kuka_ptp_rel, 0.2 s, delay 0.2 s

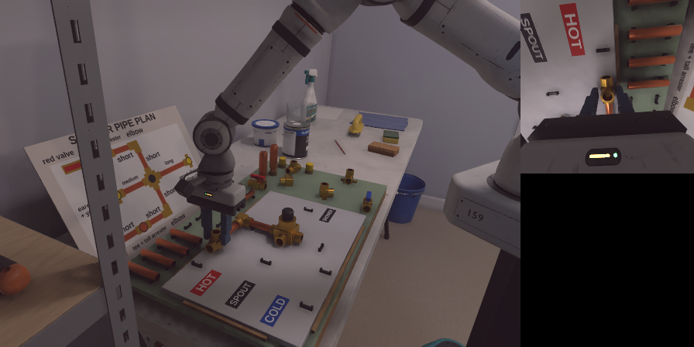R joints 34 56 87 0 38 -65, 566 -341 81, 0 0 -100, 52 -86 0, 32. Torso joints 548. Base. Camera 832 246 509, -49 -77 -40, -85 52 3

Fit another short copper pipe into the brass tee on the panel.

PTP_REL {A1 0.19, A2 -0.60, A3 -1.39, A4 0.19, A5 2.38, A6 5.63}
GRIP(26.4)
